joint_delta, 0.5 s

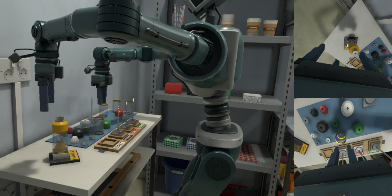R joints 88 7 -92 79 -90 88 -109, 470 32 157, -1 0 -100, 1 -100 0, 26. L joints 113 65 -115 93 -81 86 -123, 468 386 212, 0 0 -100, 51 -86 0, 110. Torso joints 462. Base. Camera -21 978 369, 28 -94 -18, -96 -29 5

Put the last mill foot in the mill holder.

R515521510322512517299503 B500500500
